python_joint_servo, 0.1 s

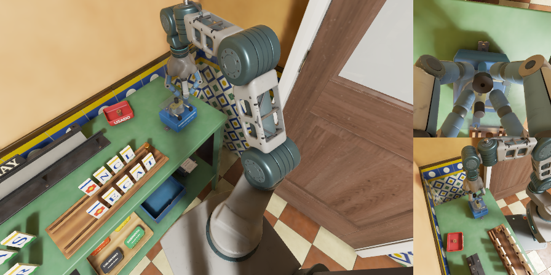R joints 64 -69 24 79 0 77 -155, 557 -113 118, 0 0 -100, -94 33 0, 35, tips 0 -27 157, 27 0 157, 0 27 157, -27 0 158. Torso joints 513. Base. Camera 3 125 636, 50 -31 -81, -52 -85 0
arm.servo_j([1.113, -1.196, 0.415, 1.387, -0.005, 1.345, -2.713])
arm.gripper.move(0.035)
arm.move_thumb(0.000, -0.027, 0.157)
arm.move_index(0.027, 0.000, 0.157)
arm.move_middle(0.000, 0.027, 0.157)
arm.move_ring(-0.027, 0.000, 0.158)
torso.move(0.513)
base.move(0.000, 0.000, 0.000)

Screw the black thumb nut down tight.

arm.servo_j([1.113, -1.196, 0.416, 1.384, -0.003, 1.346, -2.824])
arm.gripper.move(0.026)
arm.move_thumb(0.000, -0.022, 0.157)
arm.move_index(0.023, 0.000, 0.157)
arm.move_middle(0.000, 0.023, 0.157)
arm.move_ring(-0.023, 0.000, 0.158)
